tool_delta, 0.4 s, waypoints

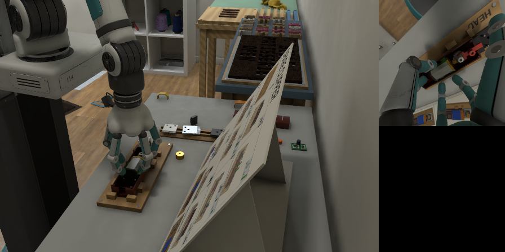R -132 502 719, 0 100 0, 97 0 -23, 48, tips 0 -31 146, 111 -36 129, 19 26 147, -19 26 147, -41 -13 147. Base. Camera 1364, 0 50 87, 100 0 0

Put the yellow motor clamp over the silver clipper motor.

R501499482500500500501t500500500i500500500m500500500r500500500l500500500 B500500500
